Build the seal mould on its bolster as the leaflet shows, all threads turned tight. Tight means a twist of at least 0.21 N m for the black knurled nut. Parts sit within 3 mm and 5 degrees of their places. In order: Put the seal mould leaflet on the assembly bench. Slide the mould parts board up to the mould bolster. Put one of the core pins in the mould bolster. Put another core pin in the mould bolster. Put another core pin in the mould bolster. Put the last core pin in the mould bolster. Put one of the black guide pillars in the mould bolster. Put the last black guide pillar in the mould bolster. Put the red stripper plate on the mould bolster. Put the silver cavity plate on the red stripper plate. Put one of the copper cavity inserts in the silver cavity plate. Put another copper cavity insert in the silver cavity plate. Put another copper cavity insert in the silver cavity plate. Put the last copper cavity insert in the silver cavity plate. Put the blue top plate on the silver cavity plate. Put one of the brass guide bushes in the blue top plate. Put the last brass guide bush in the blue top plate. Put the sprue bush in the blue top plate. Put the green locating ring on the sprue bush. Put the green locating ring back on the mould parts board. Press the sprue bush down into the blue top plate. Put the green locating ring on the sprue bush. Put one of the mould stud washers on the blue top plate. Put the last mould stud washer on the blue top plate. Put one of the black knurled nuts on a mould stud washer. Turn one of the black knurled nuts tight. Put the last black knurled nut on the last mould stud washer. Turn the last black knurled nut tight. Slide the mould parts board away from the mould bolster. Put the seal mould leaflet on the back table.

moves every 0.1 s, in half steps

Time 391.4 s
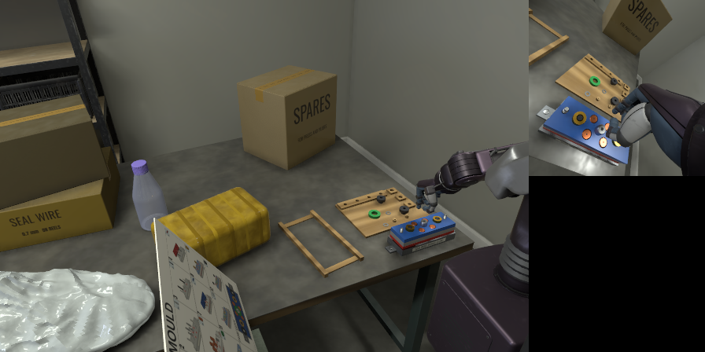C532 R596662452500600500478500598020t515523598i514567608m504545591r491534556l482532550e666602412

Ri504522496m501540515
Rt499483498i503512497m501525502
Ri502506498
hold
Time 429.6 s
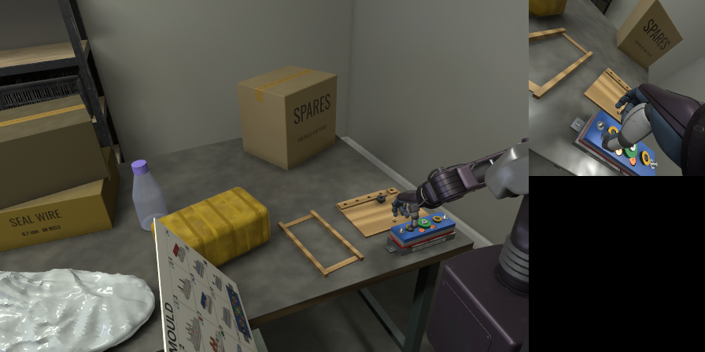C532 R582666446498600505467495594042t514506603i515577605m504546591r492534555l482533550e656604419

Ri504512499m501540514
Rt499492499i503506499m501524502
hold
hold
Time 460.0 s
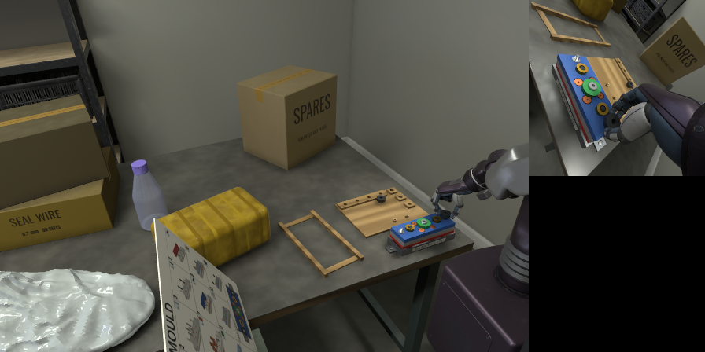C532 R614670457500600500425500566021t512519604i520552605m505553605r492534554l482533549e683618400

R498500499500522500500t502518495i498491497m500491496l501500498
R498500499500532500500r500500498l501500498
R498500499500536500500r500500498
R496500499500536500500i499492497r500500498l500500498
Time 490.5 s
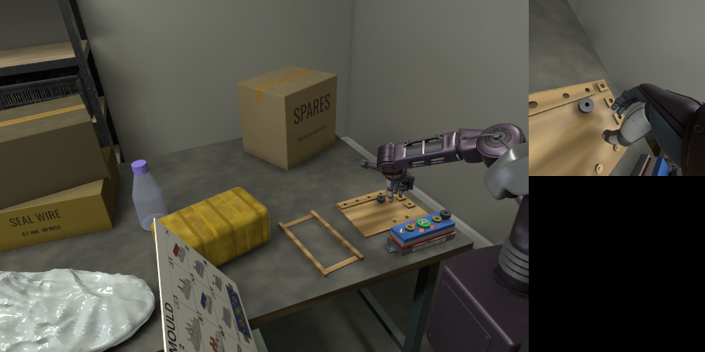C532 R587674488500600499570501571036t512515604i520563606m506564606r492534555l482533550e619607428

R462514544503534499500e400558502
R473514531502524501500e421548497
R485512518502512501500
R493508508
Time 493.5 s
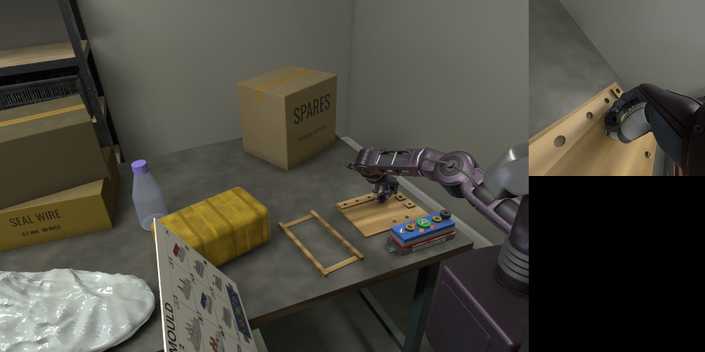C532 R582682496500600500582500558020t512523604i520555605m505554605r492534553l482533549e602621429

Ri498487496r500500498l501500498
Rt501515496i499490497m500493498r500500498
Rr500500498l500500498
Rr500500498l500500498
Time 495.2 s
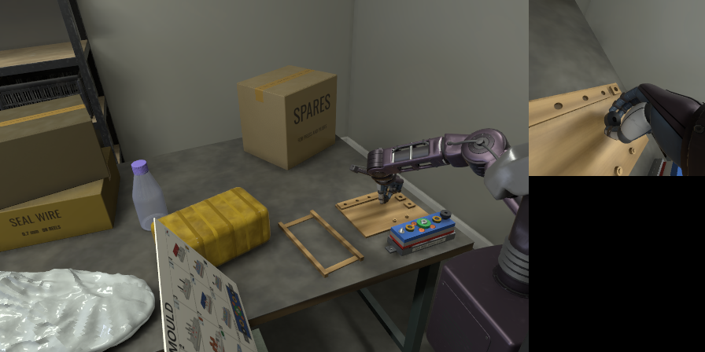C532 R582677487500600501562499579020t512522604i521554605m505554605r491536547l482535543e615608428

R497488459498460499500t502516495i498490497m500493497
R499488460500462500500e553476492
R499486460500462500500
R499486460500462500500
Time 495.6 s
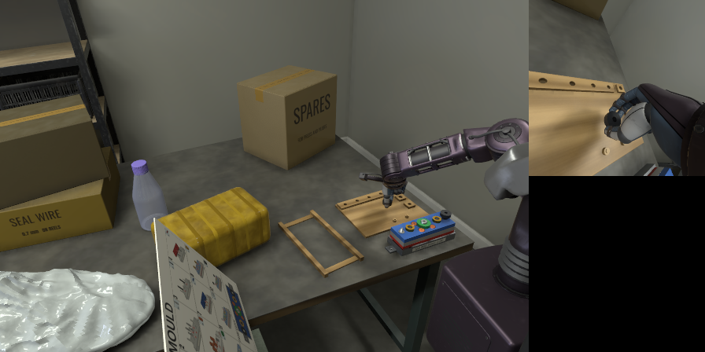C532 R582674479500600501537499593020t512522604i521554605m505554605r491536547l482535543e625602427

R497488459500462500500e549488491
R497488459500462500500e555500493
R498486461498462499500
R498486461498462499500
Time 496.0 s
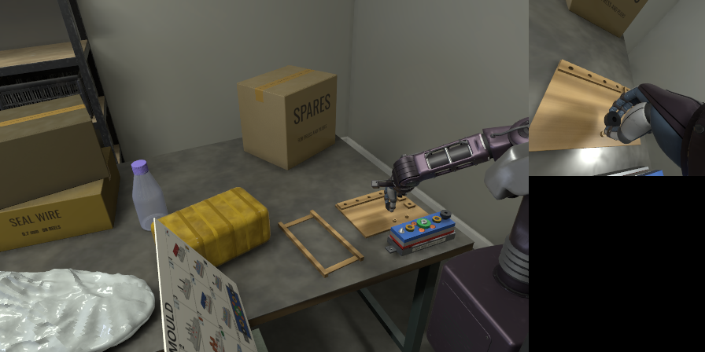C532 R581672472500600500511500599020t512522604i521554605m505554605r491536547l482535543e636601425

R499486460500460500500e548500489
R499488460500462500500e552512490
R501488460500462500500
R498488461500462500500
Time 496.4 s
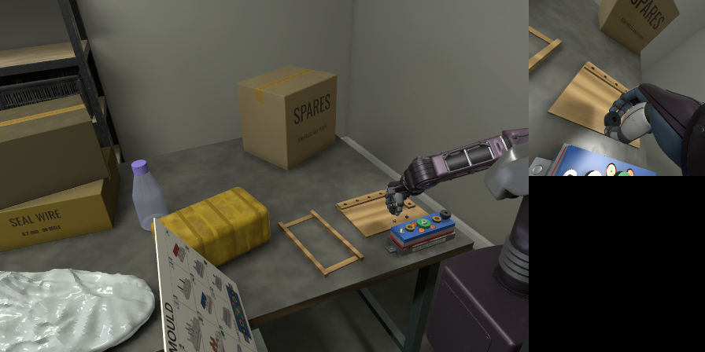C532 R581670464500600501486499599020t512522604i521554605m505554605r491536547l482535543e646601422

R496486461500462500500
R498488461500462500500
R498488461500462500500
R498488461498462499500
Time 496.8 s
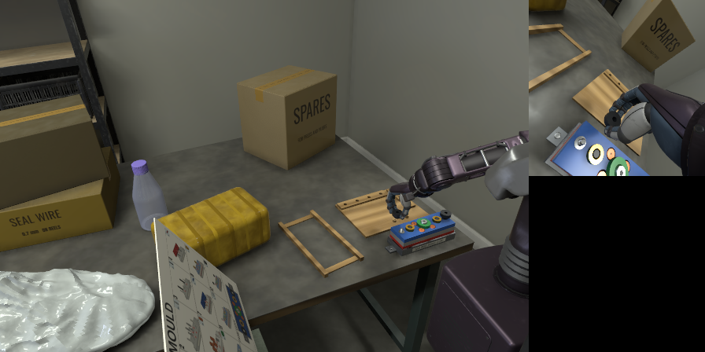C532 R581667456500600501456499590020t512522604i521554605m505554605r491536547l482535543e653601419

R498488461498462499500e529492482
R498486461499460502500e525492481
R498488461499462502500
R499490466500464500500
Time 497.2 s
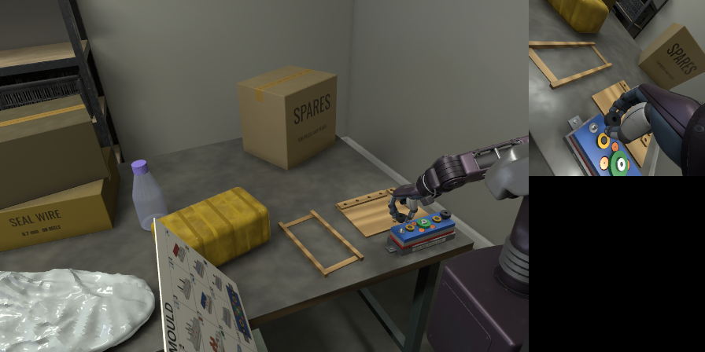C532 R581665448499600501433499575020t512522604i521554605m505554605r491536547l482535543e659600416

R499494472500468500500
R499500478500478500500
R497506482498488499500
hold
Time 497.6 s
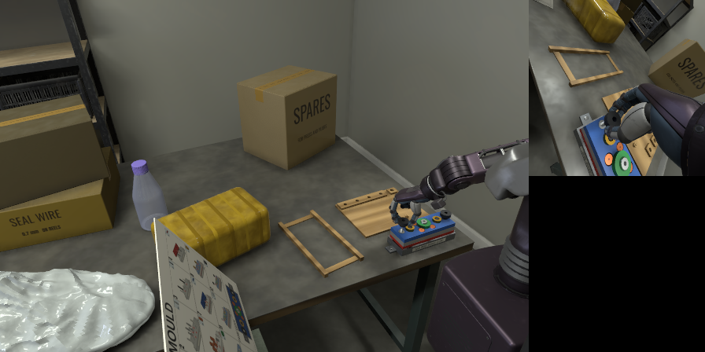C532 R581665444499600500424499565020t512522604i521554605m505554605r491536547l482535543e661600414

hold
R499500497
hold
hold
hold
hold
R498500499
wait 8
R498502499
R498504499499498502500
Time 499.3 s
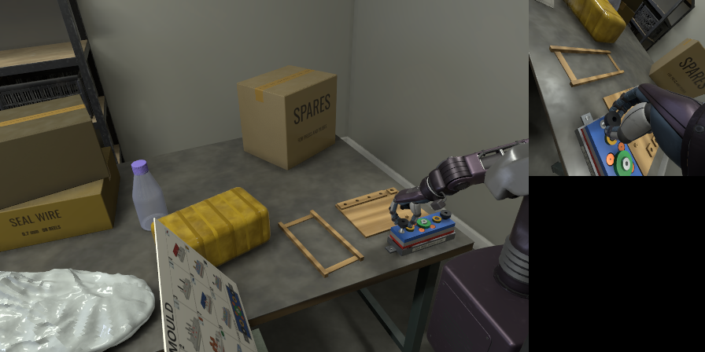C532 R581666444499600500424500565020t512522604i521554605m505554605r491536547l482535543e661601414

R499506497
R499506497t501516496i497489497m501494498
R499506497
R498506499
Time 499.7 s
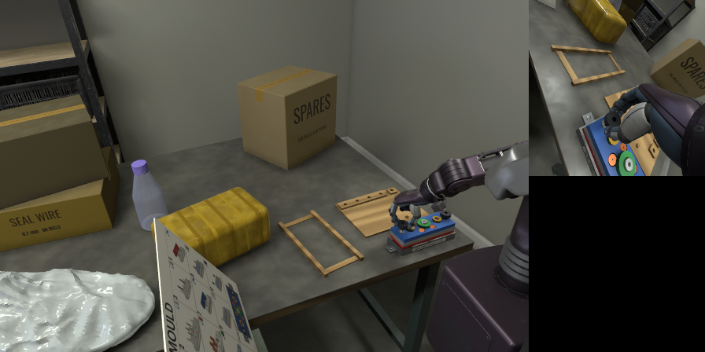C532 R581667444499600500423499564020t512521604i519554606m506554605r491536547l482535543e662602415

hold
hold
hold
R499492497
R499486497
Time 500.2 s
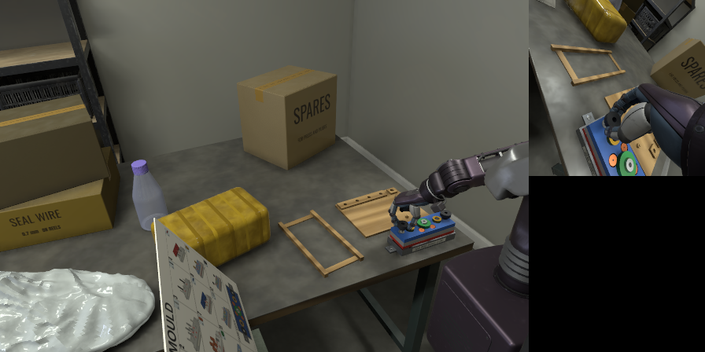C532 R581667444499600500423499564020t512521605i519554606m506554605r491536547l482535543e662602415

R499486497
hold
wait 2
Rt502517495i499490497
hold
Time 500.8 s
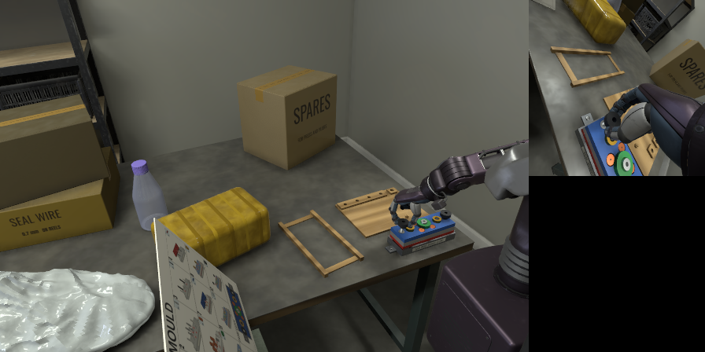C532 R581665444499600500423499564020t512521604i519554606m506554605r491536547l482535543e662601414

hold
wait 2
R498502499
R497504501499500502500
R497506501
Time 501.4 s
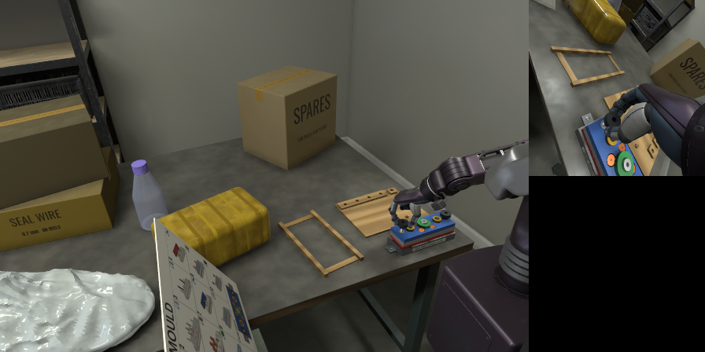C532 R581666444498600499423499564020t512521604i519554606m506554605r491536547l482535543e662602415

R498506499497500501500
R498508499
R498508499
hold
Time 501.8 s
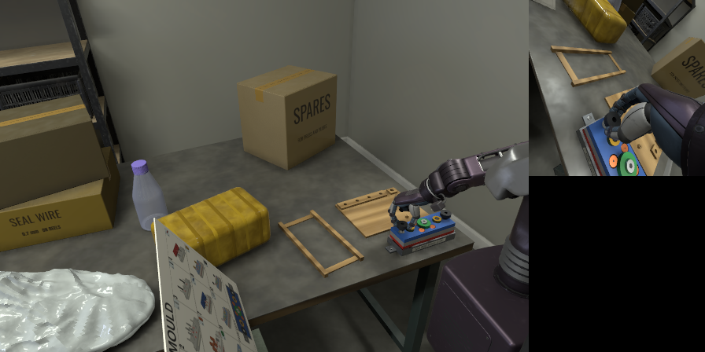C532 R580668444497600498423499564020t512521604i519554606m506554605r491536547l482535543e662603415

hold
hold
R499502497
R499504497
Rt503517495m499494498
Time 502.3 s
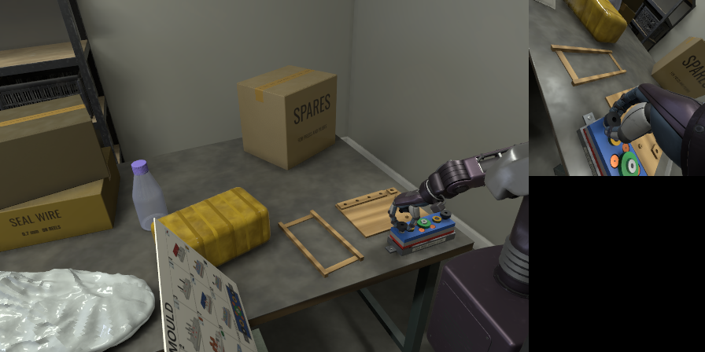C532 R581668444498600498423499564020t511522604i519554606m506555605r491536547l482535543e662603415

Rt504518495
Rt504517496
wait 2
R498500499500516500500
R498500499500532500500
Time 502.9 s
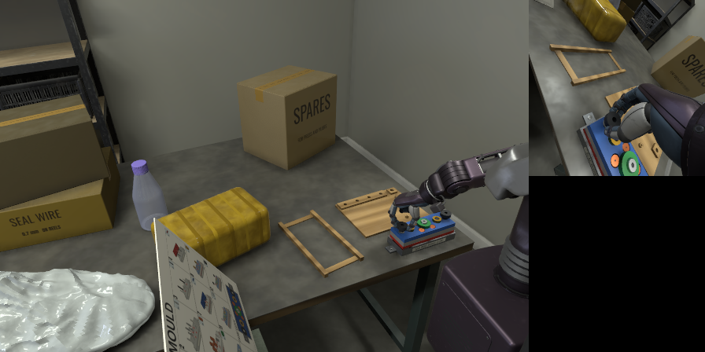C532 R581669444497600498426499567020t512522605i519554606m505554605r491536547l482535543e661603415

R497500497500538500500e485494508
R497500497502540501500t503519494i499489496m500493497
R496500499502538501500t503522493i499488496m500492497
R498500499500540500500t504524492i498487496m500491497
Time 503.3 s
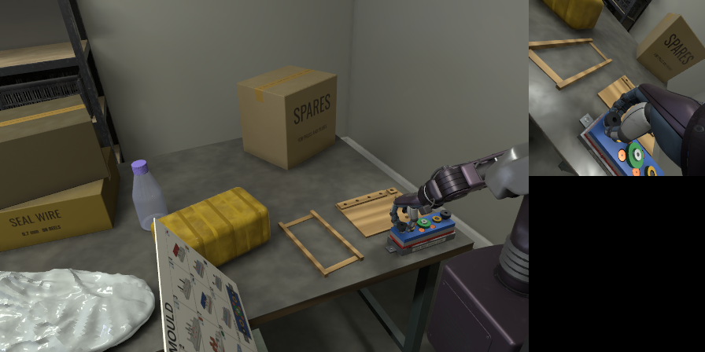C532 R581669444497600500447499585020t511521605i520554605m506554605r491536547l482535543e658603417

R496500499500540500500
R496500499500540500500i498487495
R496500499501538498500e465488511
R496500499501536498500t504518495i499491497m499493498
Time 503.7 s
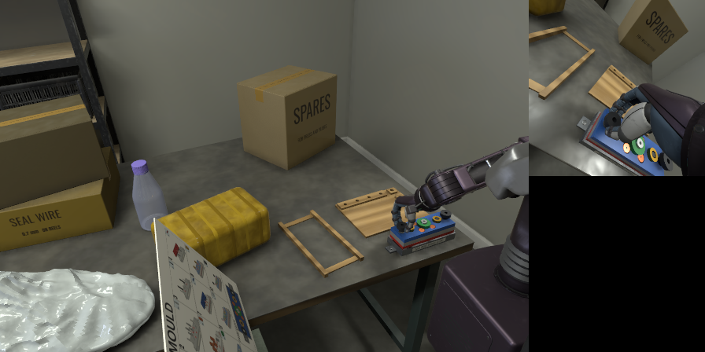C532 R581669444497600500472499596020t511522605i520553605m506554605r491536547l482535543e653602420

R497500497500524500500t502506498i499497499m500498499
Rt500499500i499502500m500501500
Rt501497500i499504500m500503500
Rt501495500i499505500m500505500
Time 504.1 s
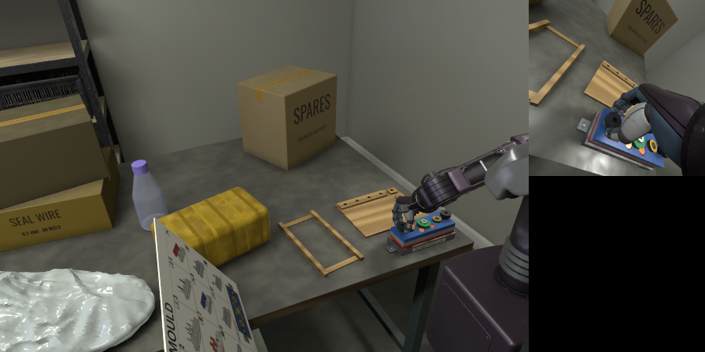C532 R580669444496600501483499599023t510520605i520555605m506556606r491536547l482535543e650601421

Rt502493500i500509500m500508500r500499503l500499503
Rt501496500i500507500
Rt501499500i500504500m500503500r500499506l501498505
R498498499r500499503l500500503
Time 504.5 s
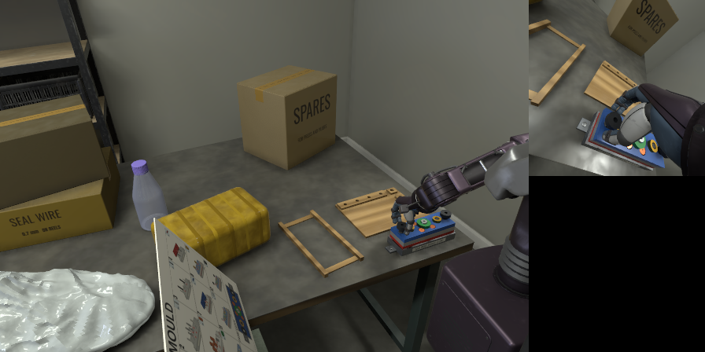C532 R580669444497600501483499598037t512514605i519564605m506564606r492535550l482534546e650601421

Rt501501500i500499500l500500502
Rr500500502l500500501
Rl500500501
hold
Rr500500502l501500501
R491500501501500498500
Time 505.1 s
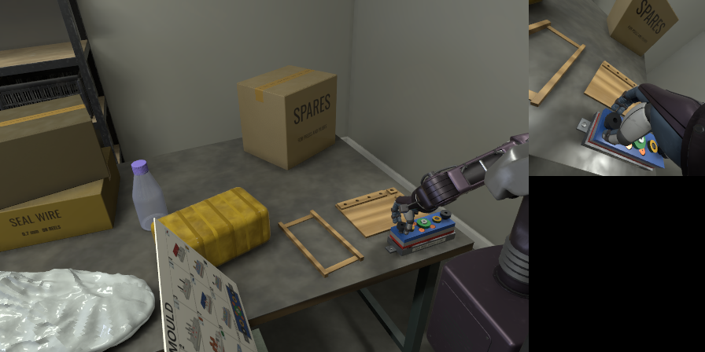C532 R580669444497600501483499598036t513515605i519563605m506564606r492534554l481534549e650601421

R478502508500500494500
R468502515498500493500l500499501
R466500520499498496500
R477498530
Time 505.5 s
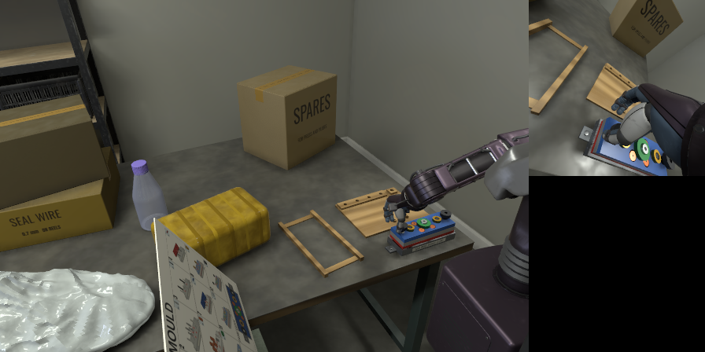C532 R575669447500600500482500598036t513515605i519563605m506564606r492534555l482533550e643600423

R498500544500496500500
R520500542e523504495
R539500528e540502488
R547498503502498501500e548502482
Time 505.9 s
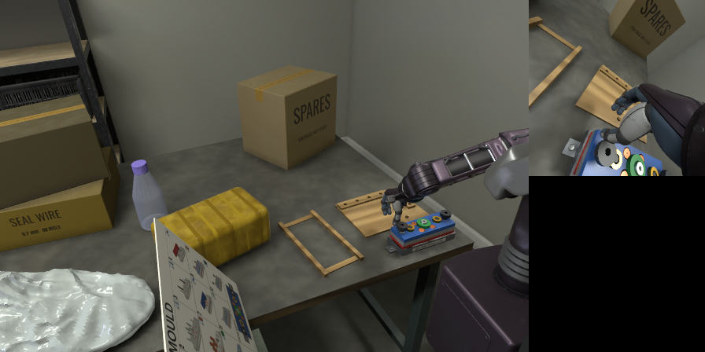C532 R578669455500600500480500598034t516516605i519563605m506564606r492534555l482532550e646601422

R542500474502496501500t496499500e546502482
R520500454500496500500t496497500
R488500447t497494501
R460500463501496498500t500493501
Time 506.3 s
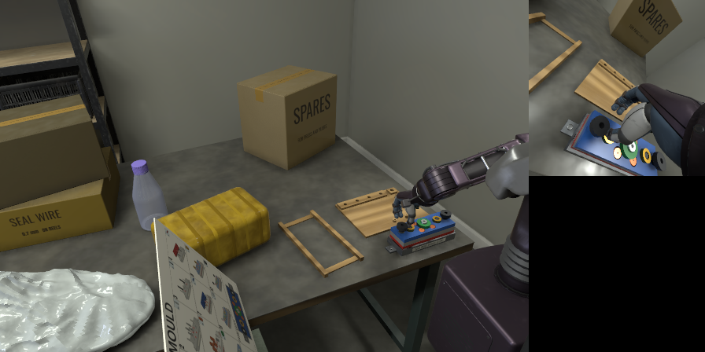C532 R583669449500600500478500598032t508519604i519563605m506564606r492534555l482532550e651601420

R442500489t504494501
R452500518500498500500t508499500
R475500542500498500500t509506500
R508500545500496500500t505508500e511504497
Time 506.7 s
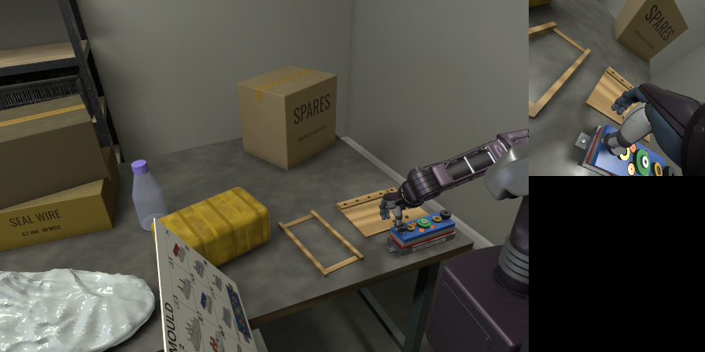C532 R574669450501600500476500597042t512509605i519563605m506564606r492534555l482532550e644602423

R537500529t502506500e535502489
R547498503502498501500t499504500e548502482
R544500477502498501500t495502500e549502480
R522502454500496500500t494498500
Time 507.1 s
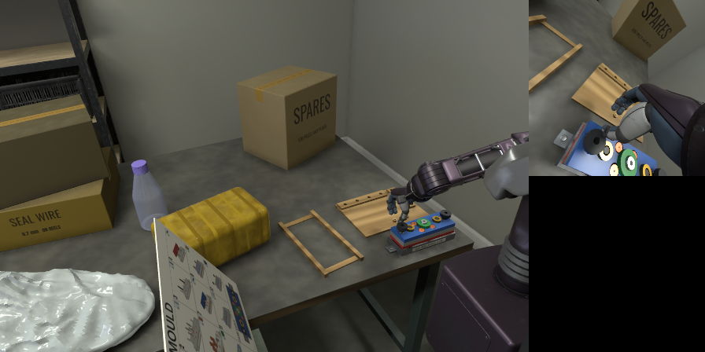C532 R582669454500600501474499597029t516522604i519563605m506564606r492534555l482532550e652602420

R489502446t495494500
R461500459500496500500t498492501
R444500485500496500500t504492501
R449498515500496500500t509498501
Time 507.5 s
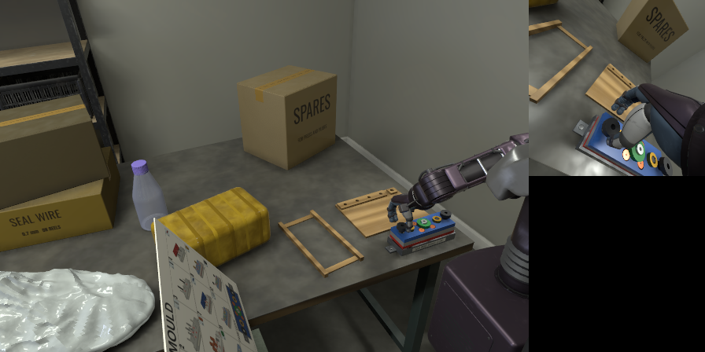C532 R579669447500600500472500596039t503512604i519563605m506564606r492534555l482532550e648601422

R470500540t511505501
R506500546500498500500t506509500e506502500
R535500533t503507500
R547498505502496501500t501505499
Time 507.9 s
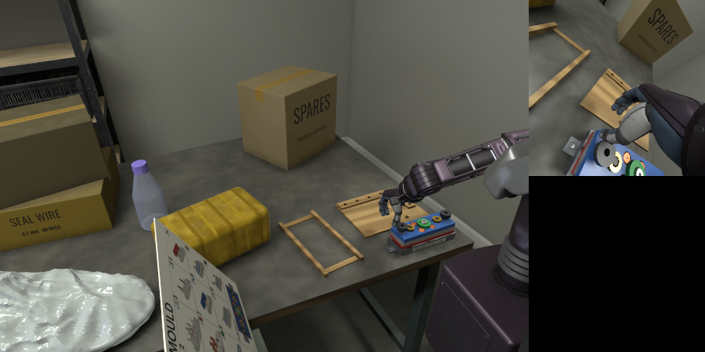C532 R577669455500600500470500595035t518516605i519563605m506564606r492534555l482532550e647602422

R544500477t497502500
R521500456500496500500t495498500
R491502446t495494501
R463502458500496500500t498491501
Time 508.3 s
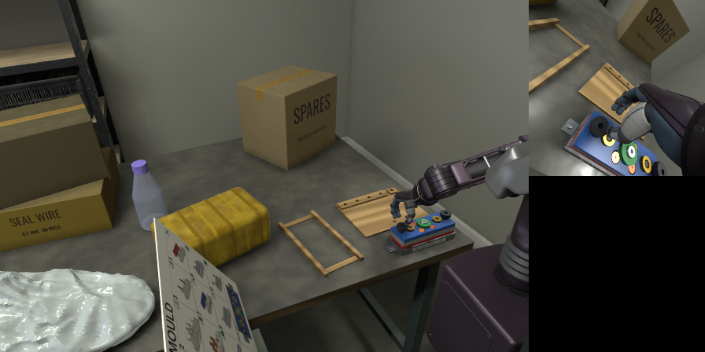C532 R582669450500600500468500595028t509523603i519563605m506564606r492534555l482532550e653602420

R443502481500496500500t504490501e450490517
R446500509500496500500t511495501
R466498537t513505501
R502500545500498500500t507510500
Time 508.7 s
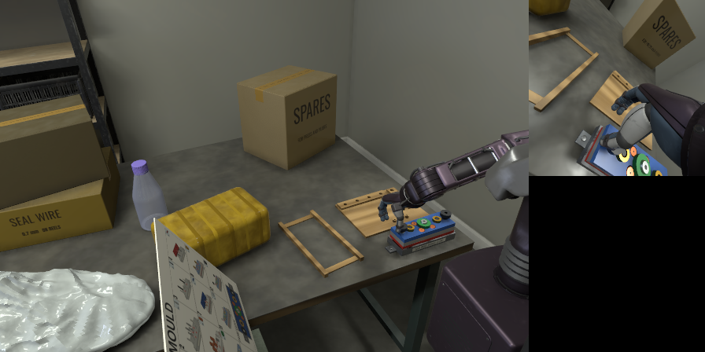C532 R574669450500600500466500594042t514509604i519563605m506564606r492534555l482532550e646602423

R533500534t503508500
R546498509500496500500t500505500
R544498481t496502500
R523500457500496500500t495498501
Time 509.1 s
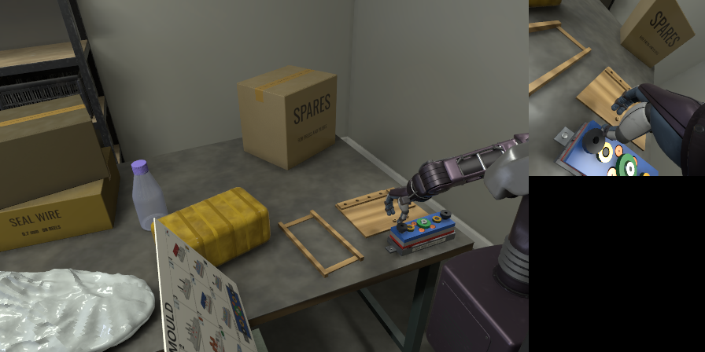C532 R581669454500600500464500593029t517522604i519563605m506564606r492534555l482532550e653603420

R492502447t495494501e501492496
R466502457500496500500t498491501e472486508
R444502477500496500500t504490501e452492518
R445500507500496500500t511495501
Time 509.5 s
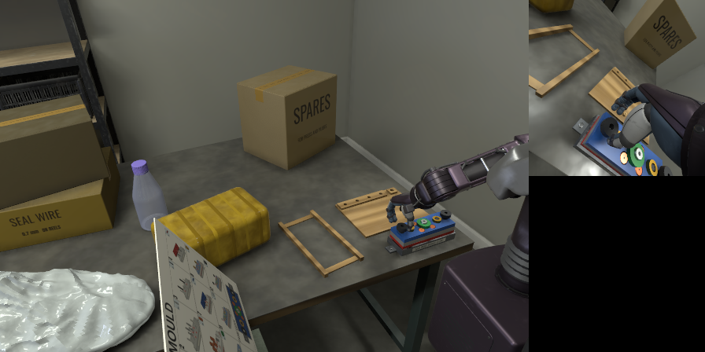C532 R578670447500600500462500593042t503508604i519563605m506564606r492534555l482532550e650602421

R463498536t513505501
R497500546500498500500t507510500
R530500535t503508500
R546498509502496501500t499504500
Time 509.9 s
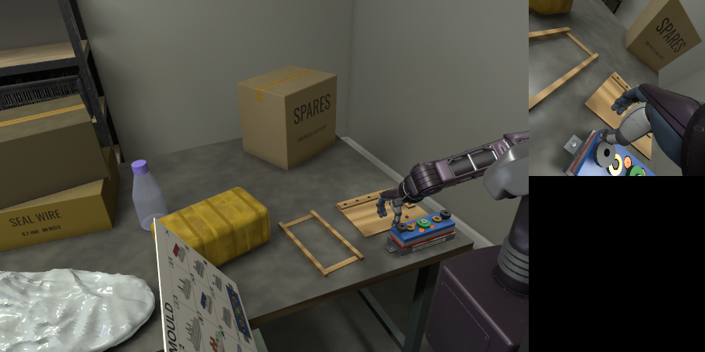C532 R576670455500600500460501592035t519515604i519563605m506564606r492534555l482532550e649603422

R544498481502496501500t495501500
R526500460t493497500e533496484
R497500446500496500500t495493501e504490495
R480500451t498492501
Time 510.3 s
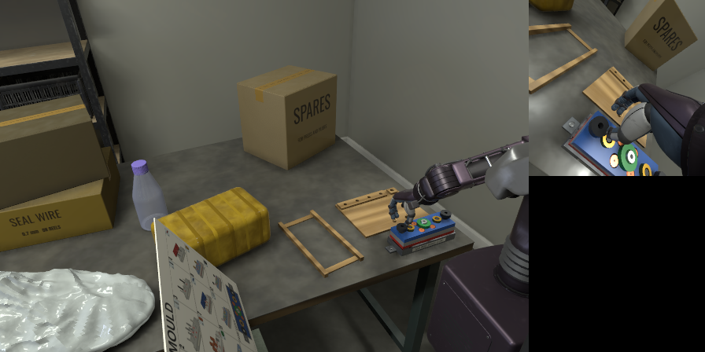C532 R582670450500600501458499591030t508521604i519563605m506564606r492534555l482532550e655603419

R482500471t503492501
Rt507496501
Rt506499500
Rt504501500
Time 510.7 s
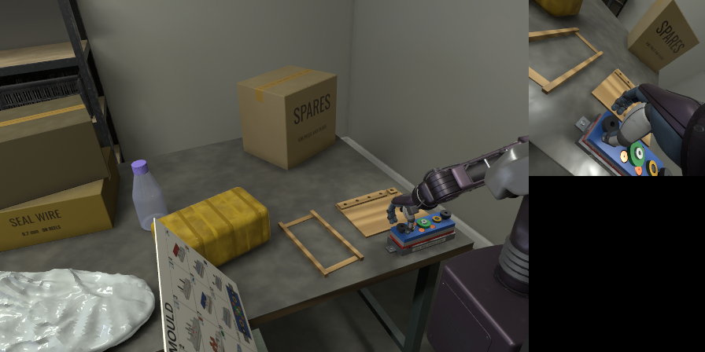C532 R580670446500600500458500591039t512512605i519563605m506564606r492534555l482532550e654602420

R492500497t501503500
R469498498500498500500t500504500
R448498506500496500500
R457500528500496500500t500506500
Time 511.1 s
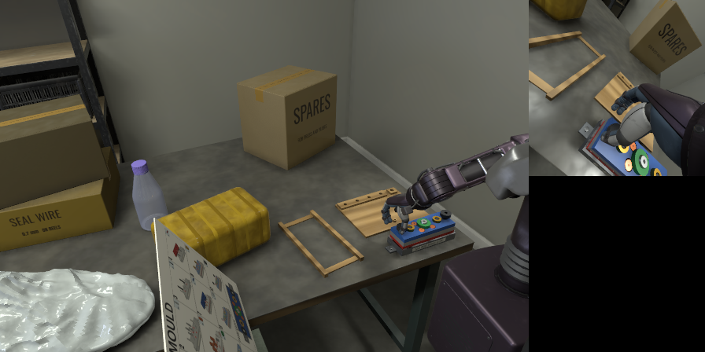C532 R574669446500600500456500590038t513513605i519563605m506564606r492534555l482532550e649602422

R485500546500496500500
R521500545500494500500t500501500
R543498529e537502485
R549498499500496500500
